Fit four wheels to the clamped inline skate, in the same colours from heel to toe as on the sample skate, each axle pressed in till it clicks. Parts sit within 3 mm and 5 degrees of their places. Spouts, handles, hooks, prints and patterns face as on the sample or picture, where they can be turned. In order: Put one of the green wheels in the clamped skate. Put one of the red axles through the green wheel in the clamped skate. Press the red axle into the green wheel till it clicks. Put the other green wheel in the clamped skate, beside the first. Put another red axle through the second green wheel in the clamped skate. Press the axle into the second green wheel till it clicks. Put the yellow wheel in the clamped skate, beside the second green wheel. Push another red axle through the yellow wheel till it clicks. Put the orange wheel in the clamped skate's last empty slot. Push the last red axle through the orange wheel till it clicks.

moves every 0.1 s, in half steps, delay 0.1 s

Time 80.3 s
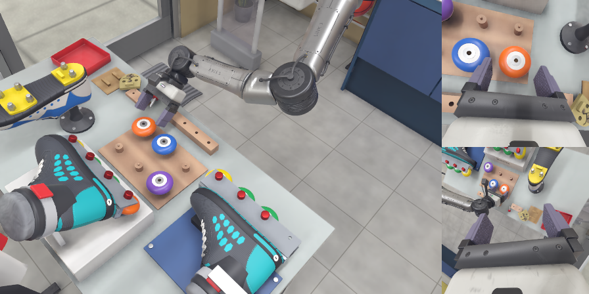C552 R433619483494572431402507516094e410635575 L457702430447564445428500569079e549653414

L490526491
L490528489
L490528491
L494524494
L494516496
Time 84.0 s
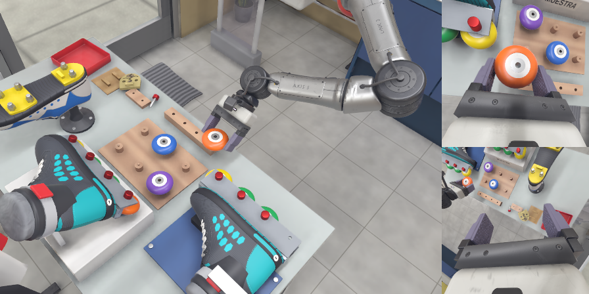C552 R433620483494572431402507516094e410635575 L510692399446564445428500570069e609637403

L606504421
L603508418
L600510415
L596512412
L593514409
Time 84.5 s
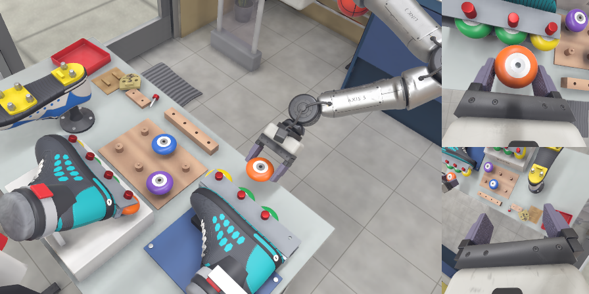C552 R433620483494572431402507516094e410635575 L537695377446564445428500570069e634628411

L589518404
L585520403
L573518411
L558516423
L530514441
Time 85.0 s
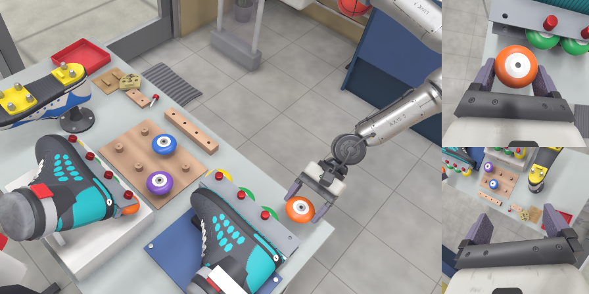C552 R433620483494572431402507516094e410635575 L558699354446564445428500570069e641625415

L506510456
L490504472
L488502483
L494502494
hold
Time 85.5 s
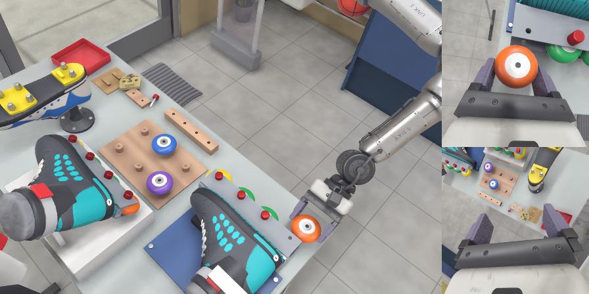C552 R433620483494572431402507516094e410635575 L557701346446564445428500570069e637626413

L500500500
hold
L497500499
hold
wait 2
L497496497
